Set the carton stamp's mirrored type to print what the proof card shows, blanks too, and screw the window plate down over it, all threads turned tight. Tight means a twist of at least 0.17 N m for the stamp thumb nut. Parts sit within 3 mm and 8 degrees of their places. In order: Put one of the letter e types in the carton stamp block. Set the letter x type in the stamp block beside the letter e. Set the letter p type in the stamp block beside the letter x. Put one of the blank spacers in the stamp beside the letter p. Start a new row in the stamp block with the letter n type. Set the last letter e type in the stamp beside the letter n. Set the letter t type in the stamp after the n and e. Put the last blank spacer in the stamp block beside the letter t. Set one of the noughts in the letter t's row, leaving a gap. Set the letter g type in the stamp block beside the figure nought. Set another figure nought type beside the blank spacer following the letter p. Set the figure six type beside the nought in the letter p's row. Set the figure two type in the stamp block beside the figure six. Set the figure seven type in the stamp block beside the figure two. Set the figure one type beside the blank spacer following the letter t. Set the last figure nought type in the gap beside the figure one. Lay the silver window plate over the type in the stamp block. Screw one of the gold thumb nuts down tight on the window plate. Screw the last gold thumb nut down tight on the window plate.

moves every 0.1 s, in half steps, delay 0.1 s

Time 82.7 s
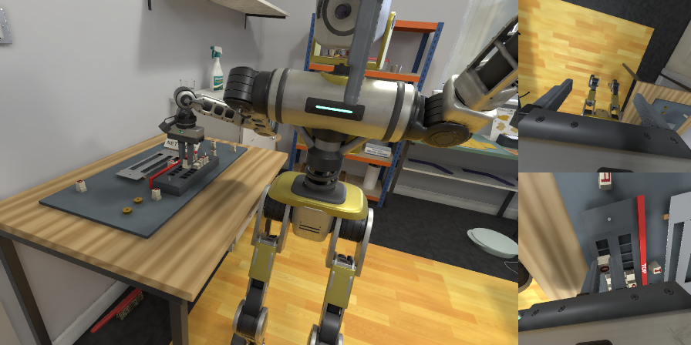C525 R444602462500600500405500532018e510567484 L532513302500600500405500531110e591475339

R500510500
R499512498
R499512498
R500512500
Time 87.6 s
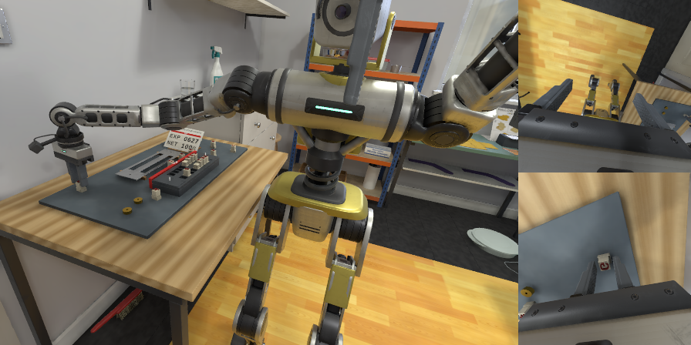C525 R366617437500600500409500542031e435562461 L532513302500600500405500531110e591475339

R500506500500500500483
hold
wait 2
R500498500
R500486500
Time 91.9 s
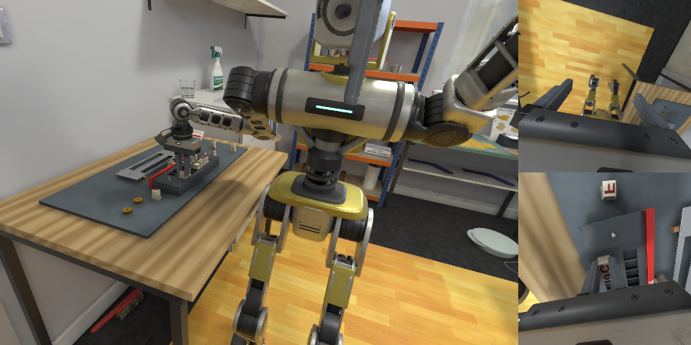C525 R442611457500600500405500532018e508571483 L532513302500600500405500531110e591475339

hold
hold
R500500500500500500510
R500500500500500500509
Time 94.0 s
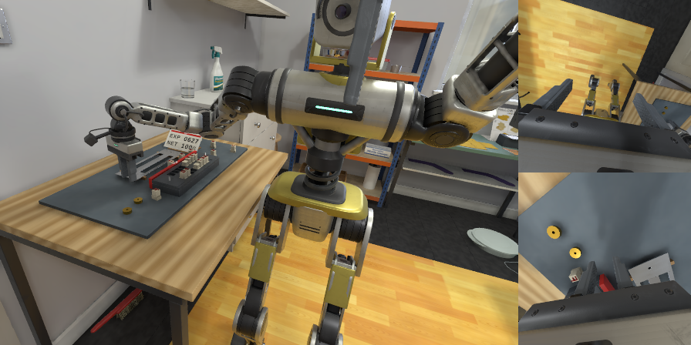C525 R404609438501600501417500556031e462572478 L532513302500600500405500531110e591475339

R500500500498500501500
hold
hold
B495500500
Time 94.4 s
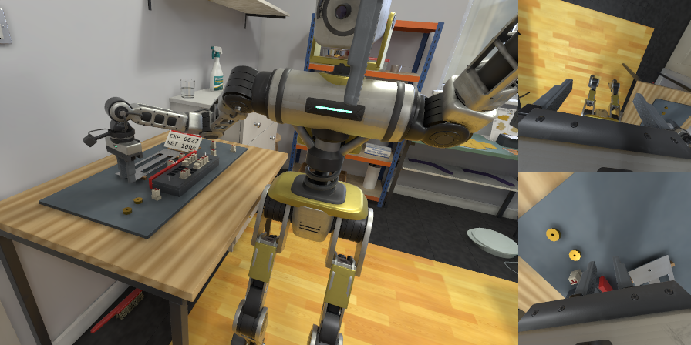C525 R404610438500600500418500557031e462572477 L532513302500600500405500531110e591475339

B486500500
B474500500
B462500500
B453500500
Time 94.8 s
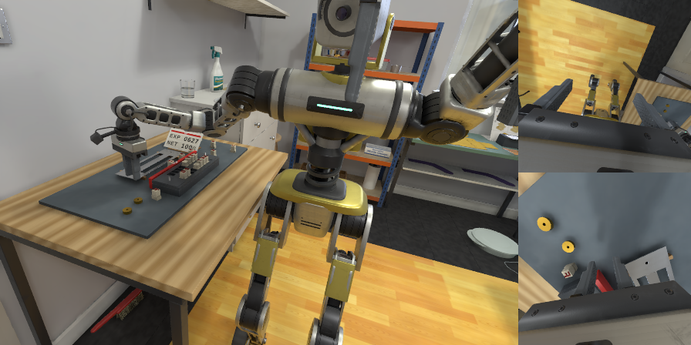C525 R406610445500600500417500556031e464572483 L534513309500600500405500531110e593475344

B445500500
B440500500
B436500500
B436500500
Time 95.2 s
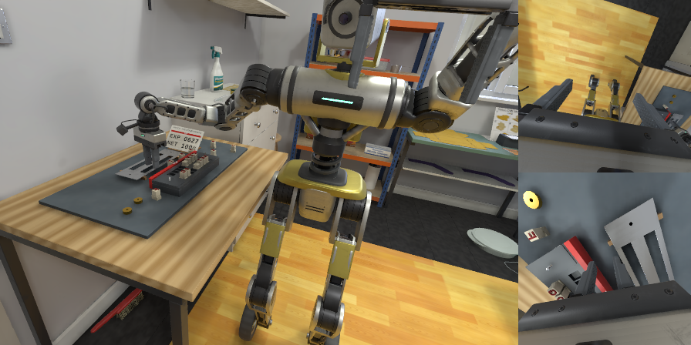C525 R413610465500600500417500556031e471572505 L541513329500600500405500531110e600475367

B437500500
B440500500
B446500499
B453500499
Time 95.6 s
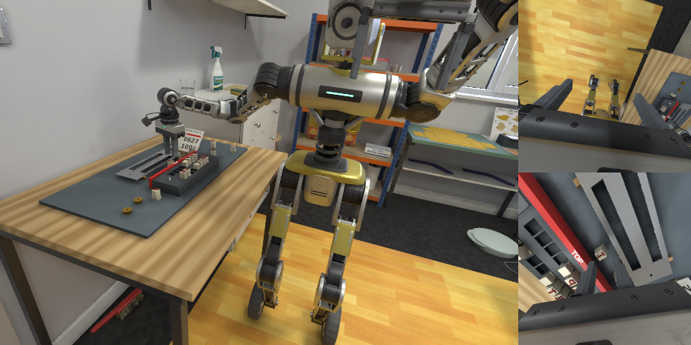C525 R422610492500600500417500556031e480572532 L549513356500600500405500531110e609475393

B463500500
B473500501
B485500500
hold
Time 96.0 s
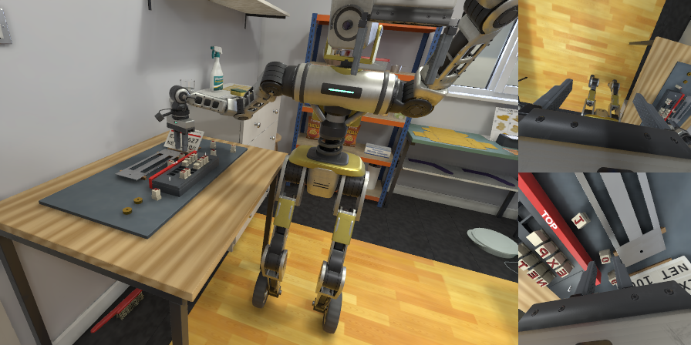C525 R427610510500600499417500556031e485572548 L555513373500600500405500531110e614475410

R499502498
hold
hold
hold
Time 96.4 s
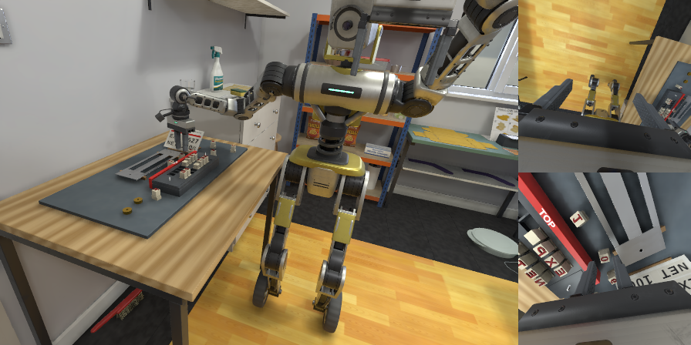C525 R427610509500600500418500557031e485572549 L555513373500600500405500531110e614475410

hold
hold
R500522500
R499544498500502500500
R499540498
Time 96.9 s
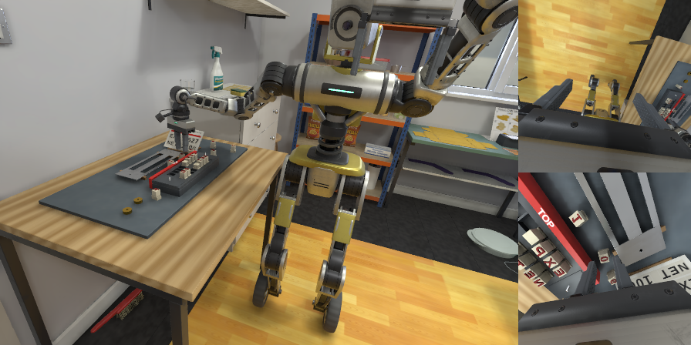C525 R427612510500600500417500556031e486572549 L555513373500600500405500531110e614475411

R500526500
R500514500
R499506498501500502483
hold
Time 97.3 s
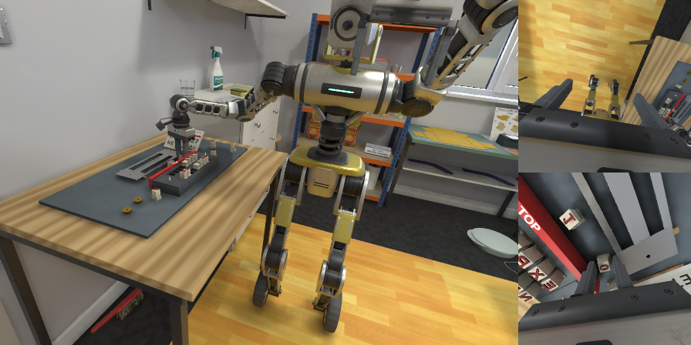C525 R427618510500600500418500557031e487574549 L555513373500600500405500531110e614475411

R500500500500500500500
hold
R500496500
R500484500
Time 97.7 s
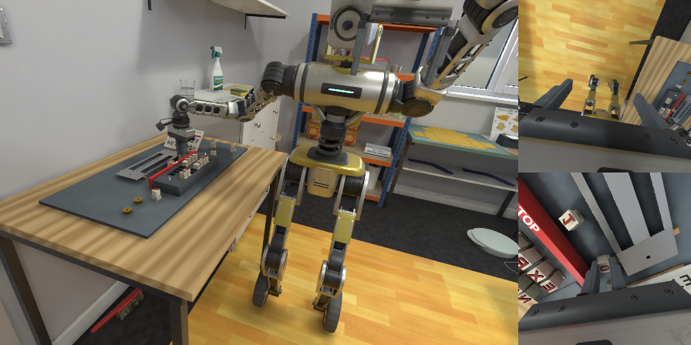C525 R427618510500600500418500557018e487574549 L555513373500600500405500531110e614475411

R500470500
R501448497
R503432491500498500500
R508434473500492500500
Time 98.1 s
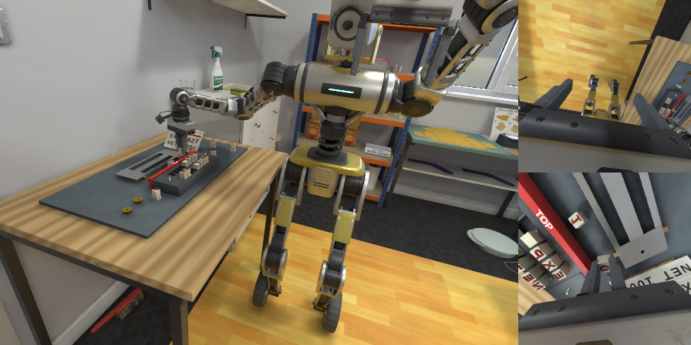C525 R427610509500600500418500557018e486572549 L555513373500600500405500531110e614475411

R513446448500486500500e462470497
R521468419502480499500e452472489
R526490399501474497500e443484473
R527500396499474498500
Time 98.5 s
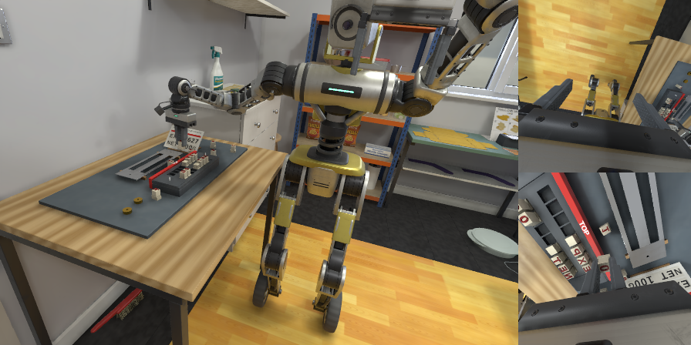C525 R431600495500600501411499546018e478567548 L555513373500600500405500531110e614475411

R525504407497476499500
R518510433497482499500
R511514462498490501500
R505510482
